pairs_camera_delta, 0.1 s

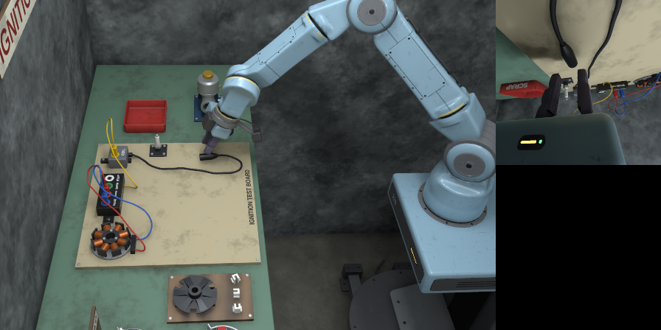R -97 -43 1390, -44 71 55, 20 67 -71, 26. Camera 977, 4 -73 -69

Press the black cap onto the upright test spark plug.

position x=-1 y=+5 z=+3
